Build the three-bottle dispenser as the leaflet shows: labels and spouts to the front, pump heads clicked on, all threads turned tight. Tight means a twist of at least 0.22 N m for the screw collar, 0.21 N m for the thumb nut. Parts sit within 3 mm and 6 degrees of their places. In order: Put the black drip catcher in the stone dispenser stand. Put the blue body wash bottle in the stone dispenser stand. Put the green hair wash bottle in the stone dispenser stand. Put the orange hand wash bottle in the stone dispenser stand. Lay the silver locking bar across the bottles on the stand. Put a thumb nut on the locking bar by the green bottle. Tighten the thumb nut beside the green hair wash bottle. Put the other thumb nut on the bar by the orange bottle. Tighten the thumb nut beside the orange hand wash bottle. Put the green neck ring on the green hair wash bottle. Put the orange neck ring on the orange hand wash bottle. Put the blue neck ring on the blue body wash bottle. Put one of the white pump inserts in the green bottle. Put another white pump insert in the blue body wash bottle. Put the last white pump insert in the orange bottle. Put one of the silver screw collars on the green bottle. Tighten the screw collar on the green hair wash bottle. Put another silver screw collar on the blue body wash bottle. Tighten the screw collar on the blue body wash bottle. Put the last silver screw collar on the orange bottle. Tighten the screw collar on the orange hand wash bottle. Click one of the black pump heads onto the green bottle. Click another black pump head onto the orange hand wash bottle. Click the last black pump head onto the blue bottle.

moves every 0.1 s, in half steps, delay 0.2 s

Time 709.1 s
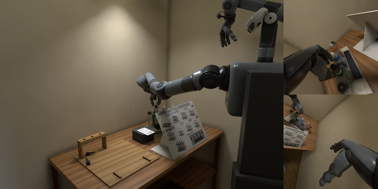C513 R640488563535592482490522597096t517487622i529606623m506607625r482607621e701466508 L533605630506600499417505444033t517477623i526427625m506428625r487459564e538559538

Lr500500501
hold
hold
L494474494500486500500t500502500i500498500m500498500
L485450484500472500500
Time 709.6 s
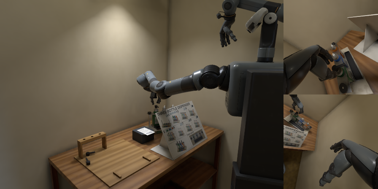C513 R640488563535592482490522597096t517487622i529606623m506607625r482607621e701466508 L533602630507600499417505445033t517478624i526428625m506428625r487460567e538558538

L469454463501464502500e453494423
L457474444501464502500
L450492437500464500500
L449504440500464500500
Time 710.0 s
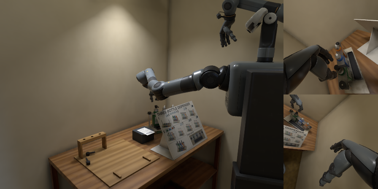C513 R641488563535592482490523597096t517487622i529606623m506607625r482607621e701466508 L530595627506600500428504431037t517480624i526426625m506426625r487460567e532557528

L450512442500462500500
L450516442500462500500
L451518439498464501500
L451518439498464501500
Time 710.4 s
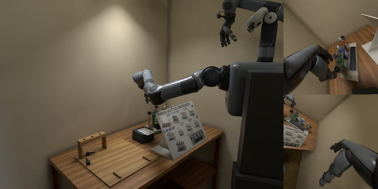C513 R640488563535592482490522597096t517487622i529606623m506607625r482607621e701466508 L519595613505600502450505414037t516480624i526426625m506426625r487460567e525560508

L451520439498464501500
L452522440498464501500
L452522440498464501500
L452522440498464501500
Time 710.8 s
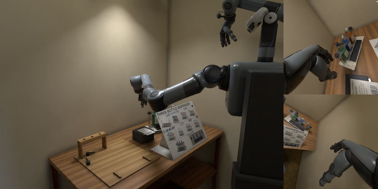C513 R640488563535592482490522597096t517487622i529606623m506607625r482607621e701466508 L508598600504600503476504403037t516480624i526426625m506426625r487460567e525563492

L453522442498464501500
L452524440498464501500
L452524440498464501500
L452524440498462501500
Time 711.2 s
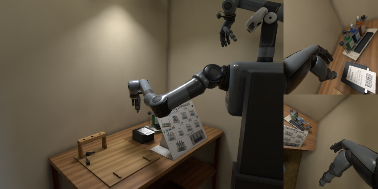C513 R640488563535592482490522597096t517487622i529606623m506607625r482607621e701466508 L497603587503600503504503400037t516480624i526426625m506426625r487460567e528567480

L453522442500464500500e517508460
L452522440500464500500
L452522440498464501500
L452522440498462501500
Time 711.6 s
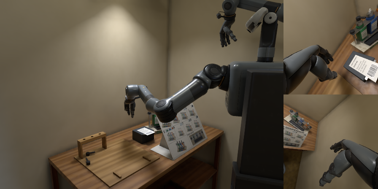C513 R640488563535592482490522597096t517487622i529606623m506607625r482607621e701466508 L486608574502600504531503405037t516480624i526426625m506426625r487460567e532569470

L453522442498464501500
L452524440498464501500
L453524442498464501500
L453522442497462499500
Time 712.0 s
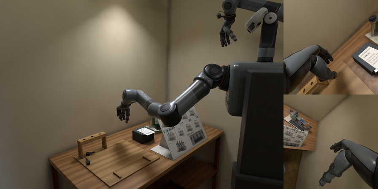C513 R640488563535592482490522597096t517487622i529606623m506607625r482607621e701466508 L475613561501600504556503418037t516480624i526426625m506426625r487460567e537572464

L453522442497462499500
L453522442498464501500
L453522442498464501500
L452522440498464501500
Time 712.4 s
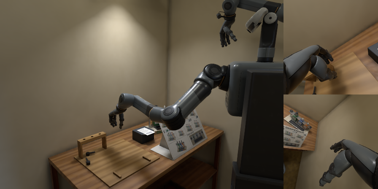C513 R640488563535592482490522597096t517487622i529606623m506607625r482607621e701466508 L464618548501600503578501437037t517480624i526426625m506426625r487460567e540575462

L453522442498464501500
L453522442498464501500
L453524442498464501500
L453524442497464499500
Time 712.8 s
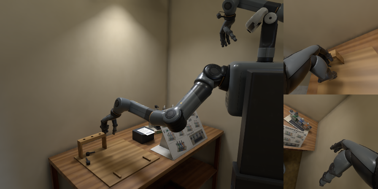C513 R640488563535592482490522597096t517487622i529606623m506607625r482607621e701466508 L453622535500600502592501461037t517480624i526426625m506426625r487460567e542578463

L453522442497464499500
L454524444498464501500
L454526444498464501500
L455526446498464501500
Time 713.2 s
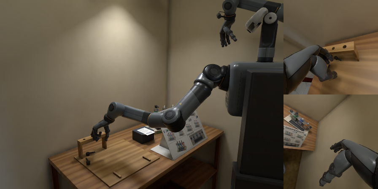C513 R640488563535592482490522597096t517487622i529606623m506607625r482607621e701466508 L442627522500600501599500488037t517480624i526426625m506426625r487460567e541579467

L455530446498462501500
L459534451498464501500
L471540466498472501500
L485542484498480501500
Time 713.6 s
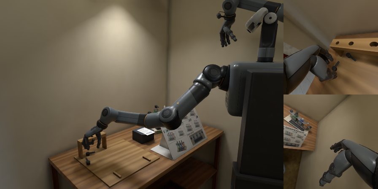C513 R640488563535592482490522597096t517487622i529606623m506607625r482607621e701466508 L432634509500600501599500516037t516480624i526426625m506426625r487460567e538579474

L494528494
hold
hold
hold
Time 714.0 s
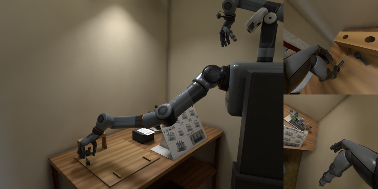C513 R640488563535592482490522597096t517487622i529606623m506607625r482607621e701466508 L427642504501600500595499531037t516480624i526426625m506426625r487460567e535578482

L497520495
L495540492
L495546496
L498542497
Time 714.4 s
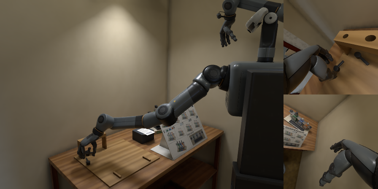C513 R641488563535592482490522597096t517487622i529606623m506607625r482607621e701466508 L427644504500600500595500531037t516480624i526426625m506426625r487460567e535578484

L500532500
L502524499
L500512500
hold
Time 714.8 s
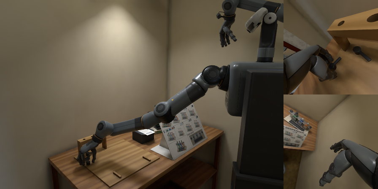C513 R640488563535592482490522597096t517487622i529606623m506607625r482607621e701466508 L426653503500600500595500531037t516480624i526426625m506426625r487460567e534577491

L502510499
hold
Lt501500500
L502508499t501496500i500501501m500503500
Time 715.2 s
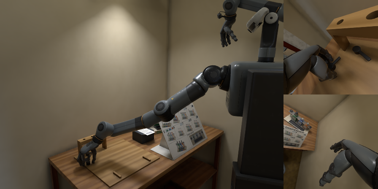C513 R641488563535592482490522597096t517487622i529606623m506607625r482607621e701466508 L426653503499600500595500531037t516480624i526427624m506426625r487460567e533577493

L502502499t501490500i499507500m500508500
L502496499t500497500i500503500m500503500
L502494499t500494499i500504499m500503499r500500499
Lt501489497i500505499m500505498r500500497
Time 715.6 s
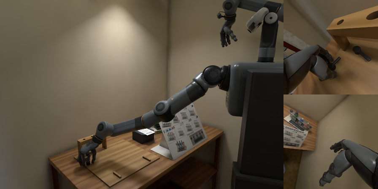C513 R641488563535592482490522597096t517487622i529606623m506607625r482607621e701466508 L426653503499600500595500531031t517476624i526428625m506430625r487460567e534577492

Lt501486497i499506499m500506498
Lt500500501i500502501m500503501r500500501
Lt499505501i500499500m500498501
Lt500500499i500501499m500499500r500500501
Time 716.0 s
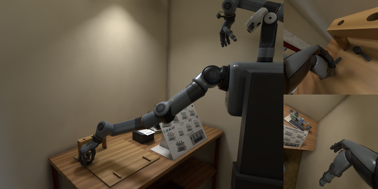C513 R640488563535592482490522597096t517487622i529606623m506607625r482607621e701466508 L426653503500600500595500531016t517467622i525433624m506435623r487460564e534578490

Lt501491498i500506499m500504499r500500497
Lt501487497i499507499m500507498
Lt501490498r500500497
Lt501490497i499507498r500500497
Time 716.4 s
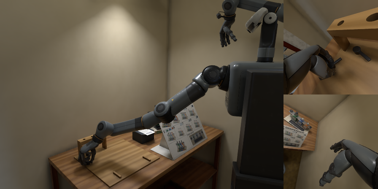C513 R640488563535592482490522597096t517487622i529606623m506607625r482607621e701466508 L426653503500600500595500531017t517468622i525434624m506435624r487460565e534578490

hold
L500498500r500500497
L501494502
L507484507500504500500r500499497
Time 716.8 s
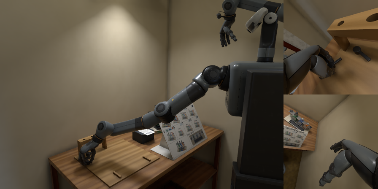C513 R640488563535592482490522597096t517487622i529606623m506607625r482607621e701466508 L426652503500600500595500531015t517467623i525435624m506437624r487460561e534578490

L518474517500510500500
L537468535500522500500
L555466552500532500500r500499499e534520431
L562466560502536499500
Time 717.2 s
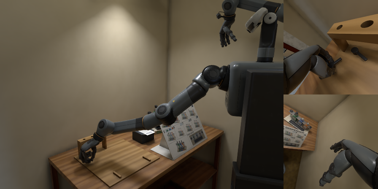C513 R640488563535592482490522597096t517487622i529606623m506607625r482607621e701466508 L428649505500600500596500528015t517467623i525435624m506437624r487459558e536579485

L563468564502538499500
L562468562502538499500
L562468562501538497500
L562468562501538497500
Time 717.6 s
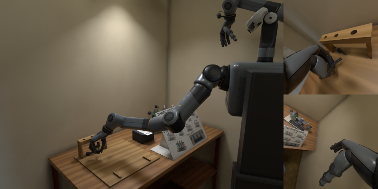C513 R640488563535592482490522597096t517487622i529606623m506607625r482607621e701466508 L441641518499600500600501502015t517467623i525435624m506437624r487458557e543583472

L560468564501538497500
L563468564501540497500e500486474
L563468564502540499500
L563468564502538499500
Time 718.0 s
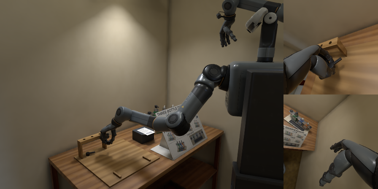C513 R640488563535592482490522597096t517487622i529606623m506607625r482607621e701466508 L455634531499600500596501474015t517467623i525435624m506437624r487458557e547583465

L563468564501538497500
L561466565501538497500
L560468564502538499500
L561466565502538499500
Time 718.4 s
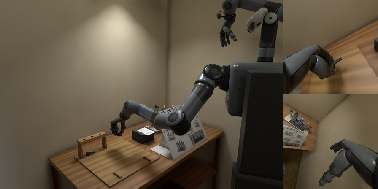C513 R640488563535592482490522597096t517487622i529606623m506607625r482607621e701466508 L469627545500600500585500447015t517467623i525435624m506437624r487458557e546580461

L562466562501538497500
L562466562499538498500e473478510
L560468564500538500500e472478516
L560468564502538499500
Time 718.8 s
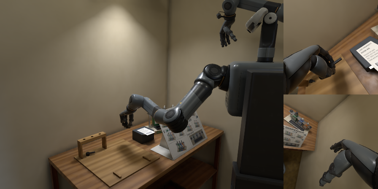C513 R640488563535592482490522597096t517487622i529606623m506607625r482607621e701466508 L483620559500600500566500425015t517467623i525435624m506437624r487458557e542577462

L562466562502538499500
L562464562502536499500
L563466564501536497500
L563466564499538498500
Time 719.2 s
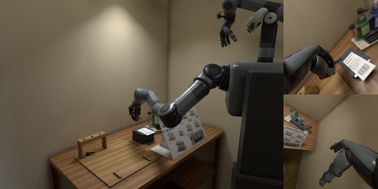C513 R640488563535592482490522597096t517487622i529606623m506607625r482607621e701466508 L497613573500600500541500409015t517467623i525435624m506437624r487458557e536573467

L562466562500538500500
L560466564502538499500
L563466564502538499500
L562466562500536500500
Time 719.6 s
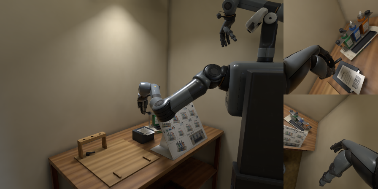C513 R640488563535592482490522597096t517487622i529606623m506607625r482607621e701466508 L511606587500600499514499401015t517467623i525435624m506437624r487458557e530569476

L563464564500536500500
L563464564502538499500
L562466562501538497500
L562466562501536497500
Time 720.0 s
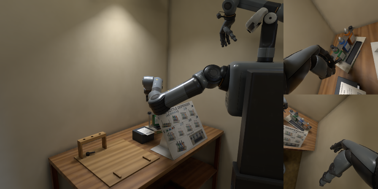C513 R640488563535592482490522597096t517487622i529606623m506607625r482607621e701466508 L525599601500600499485499401015t517467623i525435624m506437624r487458557e526565490

L563466561500538500500
L563466561500538500500
L565466563502536499500
L566470565502536499500
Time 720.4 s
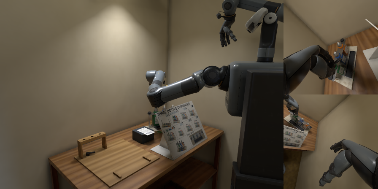C513 R640488563535592482490522597096t517487622i529606623m506607625r482607621e701466508 L539592615501600499457499410015t517467623i525435624m506437624r487458557e525560508

L566476565502538499500
L566484565502538499500
L567494566500538500500
L565512563500536500500
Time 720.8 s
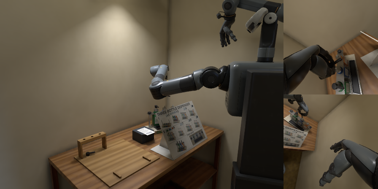C513 R640488563535592483490522597096t517487622i529606623m506607625r482607621e701466508 L553586629501600499433499426015t517467623i525435624m506437624r487458557e530555527

L560526556502534499500
L538520533503522501500
L514504510503508501500
L499498498
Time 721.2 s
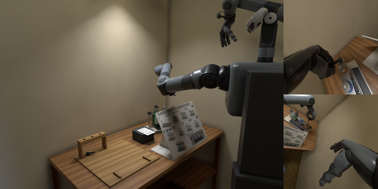C513 R640488563535592482490522597096t517487622i529606623m506607625r482607621e701466508 L566588643501600498415499447015t517467623i525435624m506437624r487458557e544554547

hold
L499504498500502500500
L506536506500514500500
L512568511500528500500
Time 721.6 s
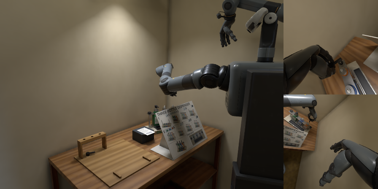C513 R640488563535592482490522597096t517487622i529606623m506607625r482607621e701466508 L568589644500600499413500450015t517467623i525435624m506437624r487458557e546554548

L511570510500526500500
L507552503500516500500
L501526497
hold
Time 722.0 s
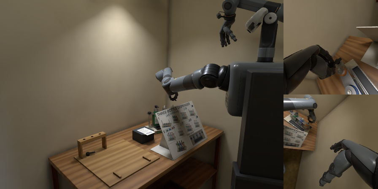C513 R640488563535592482490522597096t517487622i529606623m506607625r482607621e701466508 L570600646500600499407500464015t517467623i525435624m506437624r487458557e552556553

hold
hold
L498506501498502497500t502487497i499509498m500505499r500499500
L497512499495506492500t503479493i499513496m500509497
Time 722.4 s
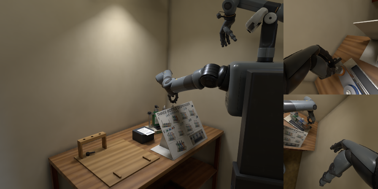C513 R640488563535592482490522597096t517487622i529606623m506607625r482607621e701466508 L570604645500600499406500466015t517467623i525435624m506437624r487458557e553556554

L498510497495506492500t503477491i499514495m500510496
L499506498498502494500t503476491i499515495m500511496
L499510498
L499512498499500498500i499515495
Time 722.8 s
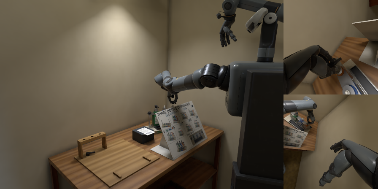C513 R640488563535592482490522597096t517487622i529606623m506607625r482607621e701466508 L569606645505600496405503469014t517466623i525435624m506437624r486457557e556555556

L502510499
L504504502
L502504503
L500504504
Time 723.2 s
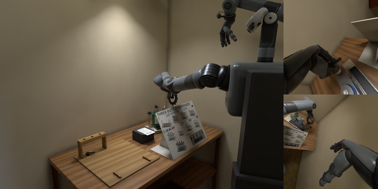C513 R640488563535592482490522597096t517487622i529606623m506607625r482607621e701466508 L569607645507600496405505469013t517466623i525436624m506438624r486457557e557555557

L499504503
hold
L498504501
hold
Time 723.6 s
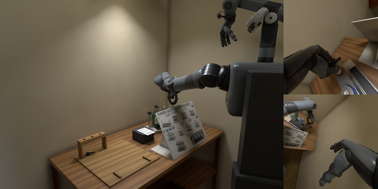C513 R640488562535592483490522597096t517487622i529606623m506607625r482607621e701466508 L569608645506600495405505469013t517466623i525436624m506438624r486457557e558555558

hold
L498496501
L498488501
L496490498
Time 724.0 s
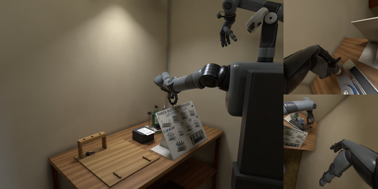C513 R640488563535592482490522597096t517487622i529606623m506607625r482607621e701466508 L569608645506600496405505469013t517466623i525436624m506438624r486457557e558555557

L496496493
L496502493
L500504496
L501508497
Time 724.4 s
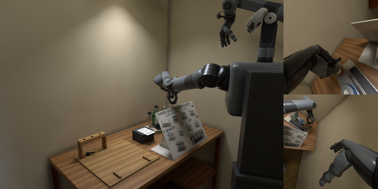C513 R640488563535592482490522597096t517487622i529606623m506607625r482607621e701466508 L569606645506600495405505469013t517466623i525436624m506438624r486457557e556555556

L500508500
hold
L500506500
hold
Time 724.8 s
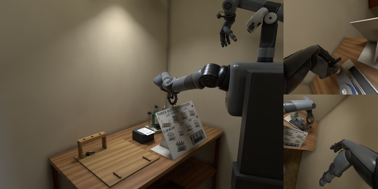C513 R640488563535592482490522597096t517487622i529606623m506607625r482607621e701466508 L568607644506600496405505469013t517466623i525436624m506438624r486457557e556556556

hold
hold
L500498500
L500490500
L503490505
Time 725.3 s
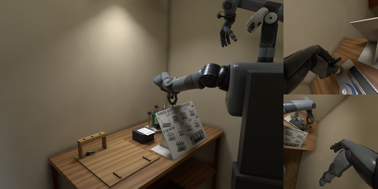C513 R640488563535592482490522597096t517487622i529606623m506607625r482607621e701466508 L568607644507600496405505469013t517466623i525436624m506438624r486457557e556556556

L506496506
L507502503
L503504501
L500506500
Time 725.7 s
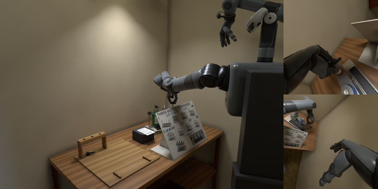C513 R640488563535592482490522597096t517487622i529606623m506607625r482607621e701466508 L569606645506600495405505469013t517466623i525436624m506438624r486457557e557555556

L500508500
hold
L500504500
L501504502
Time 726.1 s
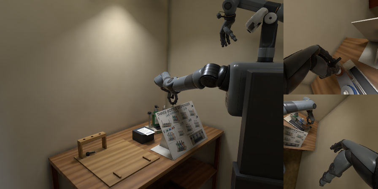C513 R640488563535592482490522597096t517487622i529606623m506607625r482607621e701466508 L569607645506600496405505469013t517466623i525436624m506438624r486457557e557555557

hold
hold
L501508502
L501512502
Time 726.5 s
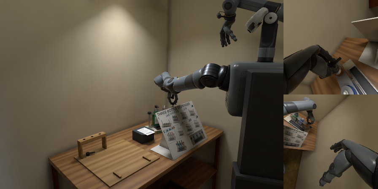C513 R640488563535592482490522597096t517487622i529606623m506607625r482607621e701466508 L569608645506600496405505469013t517466623i525436624m506438624r486457557e558555557

L500516500
L500520500
L500524500
L498524501t504476490m500511495
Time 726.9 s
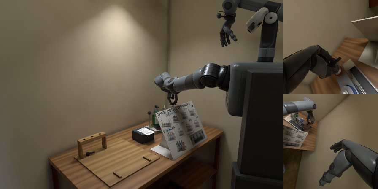C513 R640488562535592483490522597096t517487622i529606623m506607625r482607621e701466508 L569608645506600496405505469013t517466623i525436624m506438624r486457557e558555557

L498524501
hold
hold
L500510500
